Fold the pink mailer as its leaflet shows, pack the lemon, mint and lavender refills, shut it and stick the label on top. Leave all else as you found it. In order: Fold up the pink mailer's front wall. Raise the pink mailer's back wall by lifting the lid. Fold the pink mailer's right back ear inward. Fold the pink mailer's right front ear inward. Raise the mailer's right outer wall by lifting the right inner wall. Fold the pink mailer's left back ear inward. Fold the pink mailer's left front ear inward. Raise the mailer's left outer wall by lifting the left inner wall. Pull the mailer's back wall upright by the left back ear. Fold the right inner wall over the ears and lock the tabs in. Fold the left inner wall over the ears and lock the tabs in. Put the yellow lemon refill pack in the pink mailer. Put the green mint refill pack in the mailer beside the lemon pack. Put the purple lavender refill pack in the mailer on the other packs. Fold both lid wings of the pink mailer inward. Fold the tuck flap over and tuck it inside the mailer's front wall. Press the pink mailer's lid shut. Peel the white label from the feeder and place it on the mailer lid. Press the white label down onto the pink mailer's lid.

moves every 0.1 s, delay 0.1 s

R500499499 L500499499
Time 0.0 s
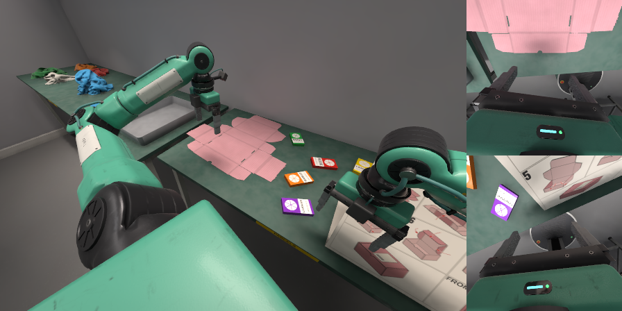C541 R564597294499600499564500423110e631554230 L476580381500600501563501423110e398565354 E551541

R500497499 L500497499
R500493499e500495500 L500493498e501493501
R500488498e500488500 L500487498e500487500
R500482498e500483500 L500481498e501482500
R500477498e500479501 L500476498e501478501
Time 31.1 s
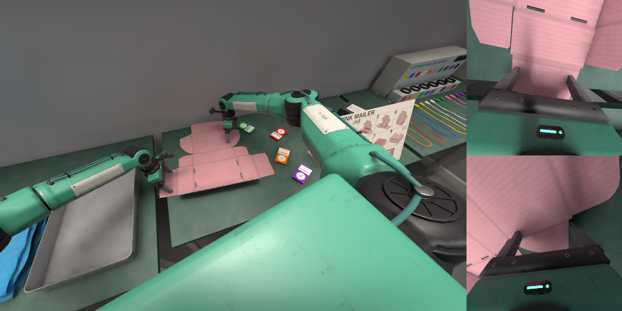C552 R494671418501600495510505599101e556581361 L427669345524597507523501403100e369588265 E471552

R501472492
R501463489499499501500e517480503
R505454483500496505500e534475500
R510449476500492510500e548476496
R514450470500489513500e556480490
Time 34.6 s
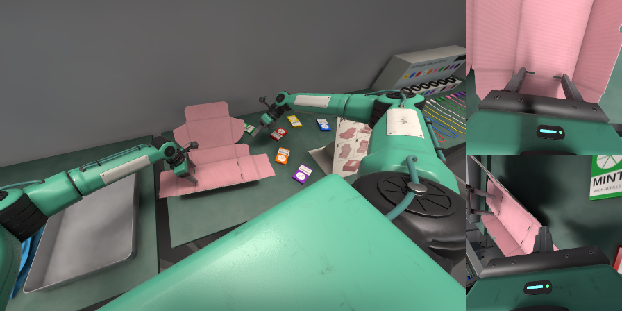C552 R523653398439576479547556568000e613572342 L461663351532594508523501403076e381588275 E471552

R471540493477529504500 L525525503e525516510
R479523493486518502500 L503516499
R491507496
R500501500500501500500 L500510497
hold
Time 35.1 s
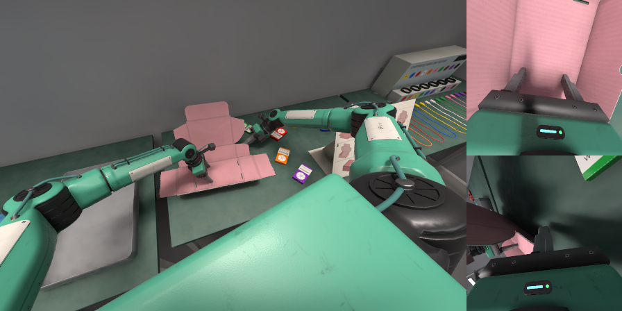C552 R515667397429568482561573532000e605582345 L472669355532594509523501403075e394593283 E471552

R501497496501500500500
R505486477503502501500
R508476458506504500500
R503478458511505497500e535472479
R492484469515506495500e519476489
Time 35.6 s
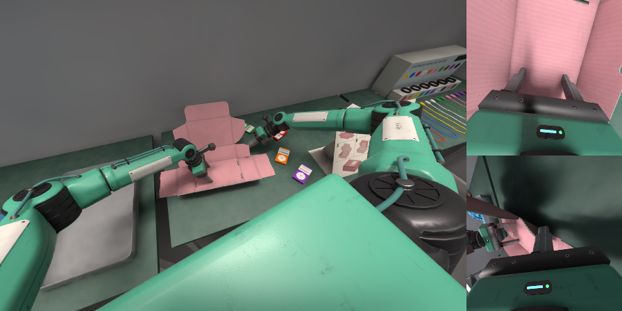C552 R517661386429569489563570534000e615577339 L472669354532594509523501403075e393593283 E471552

R486488477516506494500e507477498
R485492481513505493500e497479506
R485496486510504492500e491486510
R486499489508503492500
R487500490508503491500
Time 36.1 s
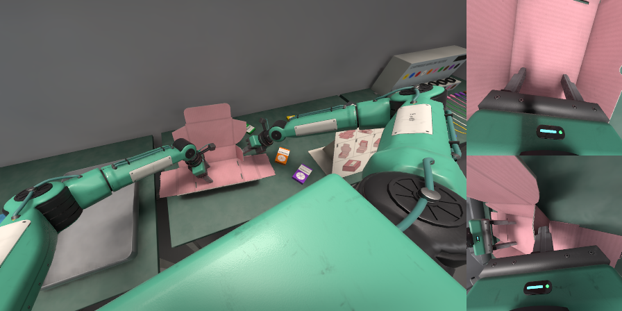C552 R510658376439578513574552543000e619566338 L472669355532594509523501403075e394593283 E471552

R487501490508504491500
R483503491509505488500e483518511
R473510493510506480500e460524525
R466515497511507474500e436523537
R467518506508506476500e429516536
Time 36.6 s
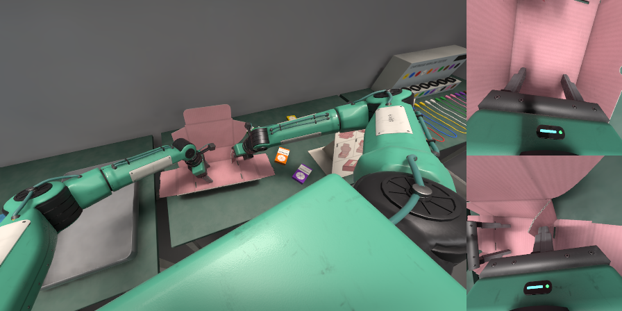C552 R500661372462587531588523542000e608572345 L472669355532594509523501403075e393593283 E471552

R475518510504504482500e441512525
R487511508501502490500
R499501497500500498500
R511489479498498504500
R521480463496497507500
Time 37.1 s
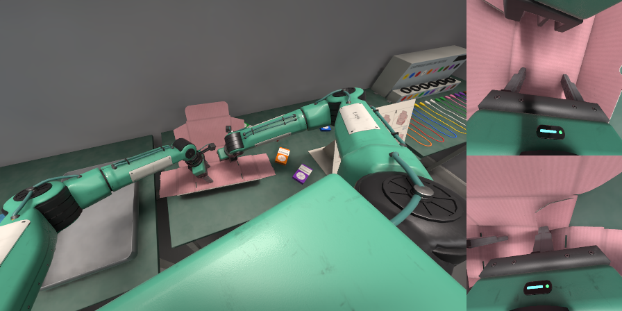C552 R493665373482591537592502539000e587577355 L472669354532594509523501403075e394593283 E471552

R530474458495496508500
R538473456495495509500e557480471
R551472453494495509500
R559476449494495509500
R558490445495495509500
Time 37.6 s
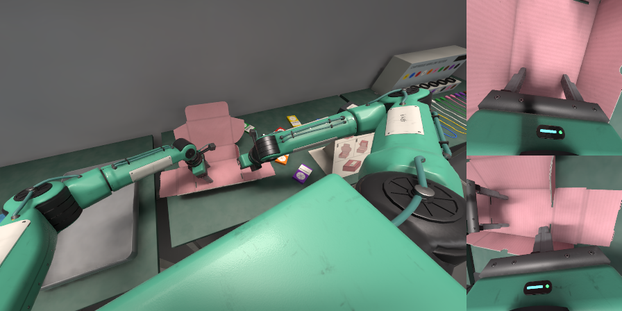C552 R513652350466590527587520545000e615569341 L472669354532594509523501403075e394593283 E471552

R547509451495496507500
R525536473497498504500
R505547499
R492523525
R487494540499500499500e487499516
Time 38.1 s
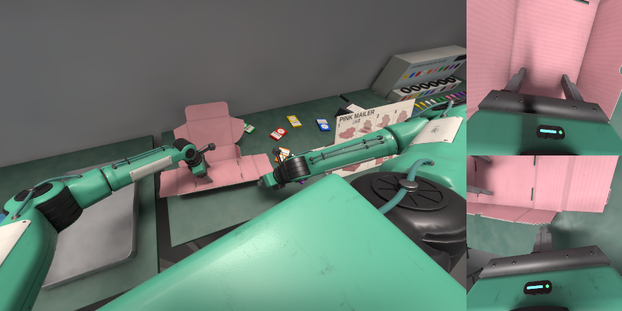C552 R528664336456588520583530547000e632566323 L472669355532594509523501403075e394593284 E471552

R479486538498500499500e482498521
R470493530497499498500e472504530
R461500519495500495500
R457505509495501492500
R459508497495502490500
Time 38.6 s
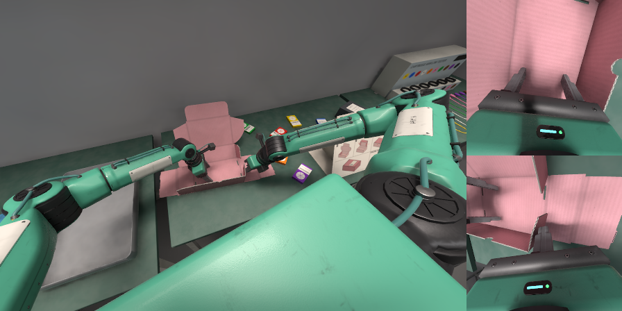C552 R513660352461591515584528546000e620567337 L472669355532594509523501403075e393593283 E471552

R466511488495502490500
R474512480496501492500
R483511479497501494500e468508516
R491506486e481503509
R501499499500500500500e499500500
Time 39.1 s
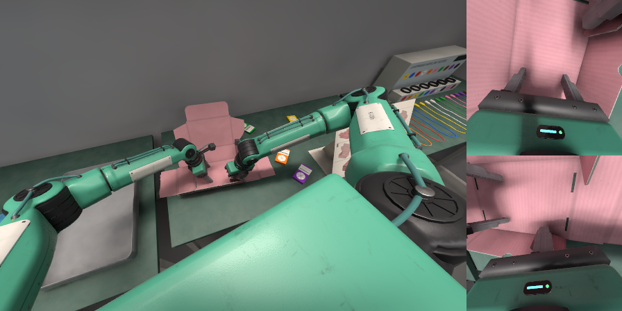C552 R499666345476597509589518542000e598574351 L472669354532594509523501403075e394593283 E471552

R515490515502499505500e525492488
R529485523504498509500
R542486517506498510500
R548492510505500507500
R543499515499505498500
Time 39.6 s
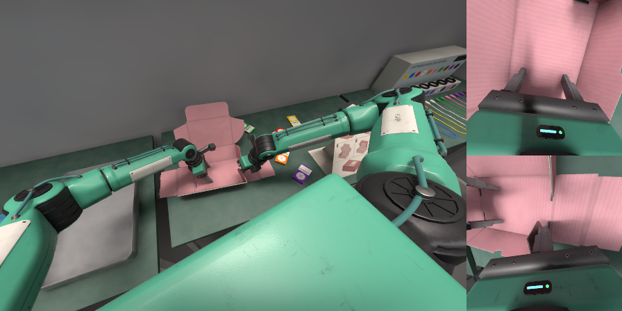C552 R513661352465593514585526545000e613570343 L472669354532594509523501403075e394593283 E471552

R535504523492509490540
R530507527489510486540
R532510525489510485540e491494509
R534511521489510485540
R531510516491509487540
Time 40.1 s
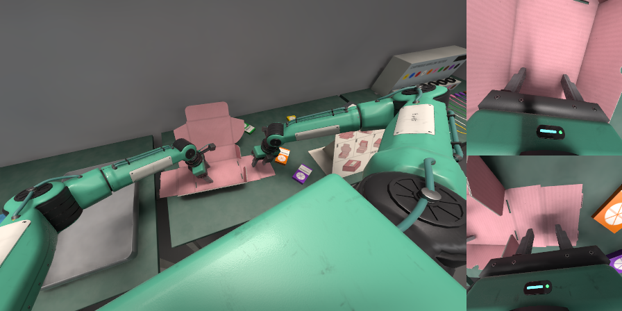C552 R532665364485599504595514528056e619565338 L472669354532594509523501403075e394593283 E471552

R518506509495505492526
hold
R500500499500500499500
R499499499
hold
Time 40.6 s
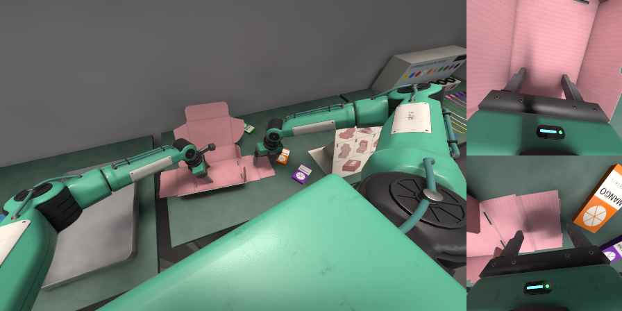C552 R538667367495600498598506521092e617565340 L472669355532594509523501403075e394593283 E471552

R499503500
R499513499
R496518498
R491512497
R487503497
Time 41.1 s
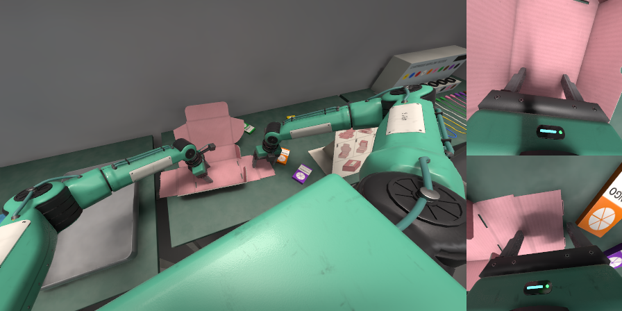C552 R537672367495600498598505521093e615567341 L472669355532594509523501403075e394593283 E471552

R488501497500499501500
R491499498
R493496498
R493493498
R492490498
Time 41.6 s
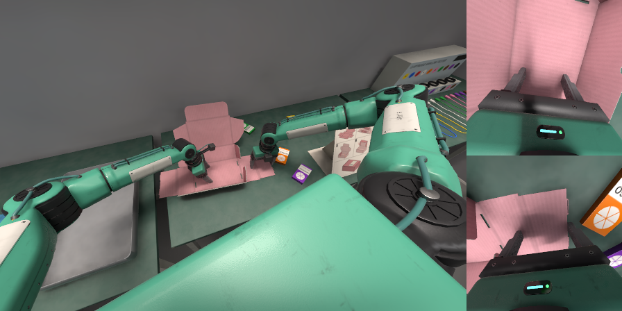C552 R535671366497600498598503522095e612568343 L472669354531595508523501403075e393593283 E471552

R491489498
R489488497499500502507
R487487497
R486485497
R486484496
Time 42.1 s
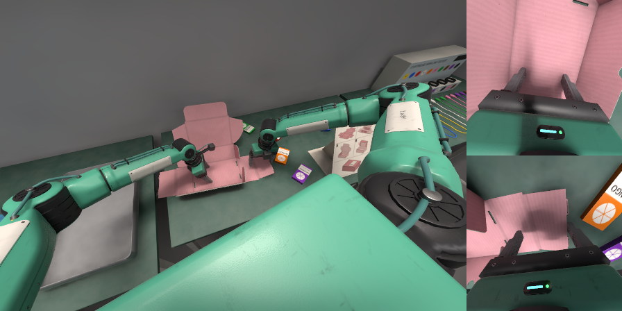C552 R533666366497600498598503521095e613566343 L471669354531595508523501403075e393593283 E471552

R484483496e496493504
R481485495
R480489495
R488495497500499504500
R509505501499499506500
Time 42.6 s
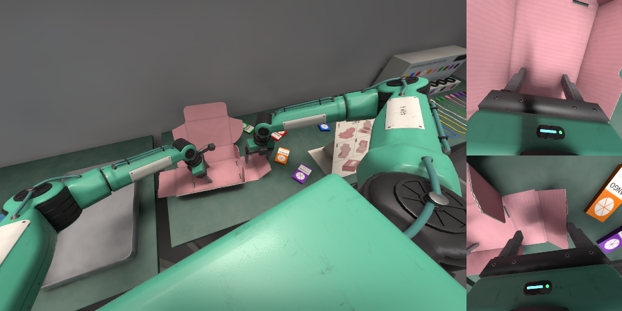C552 R528658365499600498598501521095e610564345 L471669355531595508523501403075e393593284 E471552

R527518505499499506500
R529534506
R518537504500500502500
R500521500499500503500
R489501497499500506500
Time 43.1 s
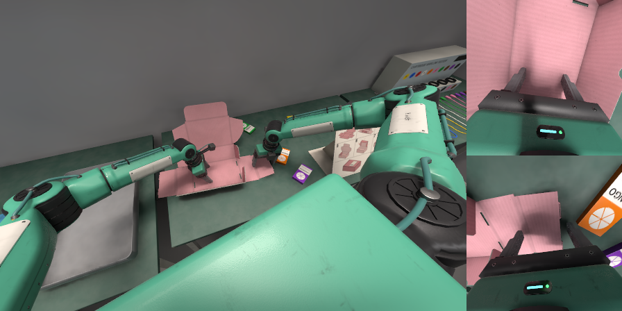C552 R537671367492600497597509522092e616566340 L472669354531595508523501403075e393593283 E471552

R487486497499500509500
R490478497498500511500
R490474497498500511500
R485475496498500510500
R476474494498500509500e501494500
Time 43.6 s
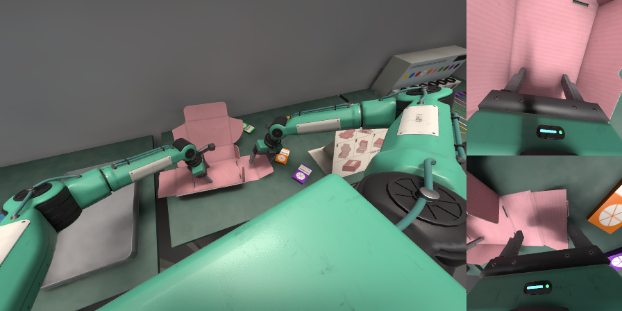C552 R532662366476597494594525521093e620565337 L472669354531595508523501403075e393593283 E471552

R470473493498500508492e495495505
R471472493498500505500e493495507
R474473494499500502480e492496508
R473474493e486496512
R469478493500499501484
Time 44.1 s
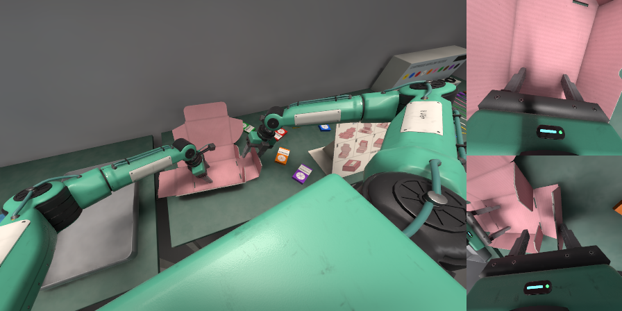C552 R518648363467594492592534520066e619563338 L472669355531595508523501403075e394593283 E471552

R465484492
R463491492500500501490
R464498492
R468503493500500500496
R476506494e477503514
